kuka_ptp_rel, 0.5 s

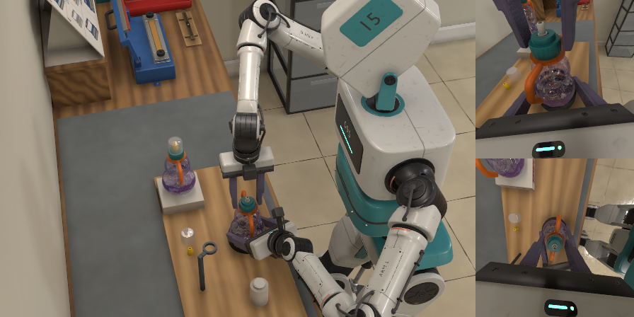R joints 124 11 -119 103 -58 65 165, 393 -18 168, 0 0 -100, -100 -2 0, 54. L joints 60 49 -97 124 -152 23 34, 394 -19 53, 33 -78 -53, -92 -40 0, 93. Torso joints 353. Camera 621 1199 1533, -12 -71 -70, -98 18 -1

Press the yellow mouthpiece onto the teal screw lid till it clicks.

R: PTP_REL {A1 2.49, A2 0.97, A3 2.67, A4 -2.15, A5 3.13, A6 4.57, A7 -2.38}
L: GRIP(79.6)
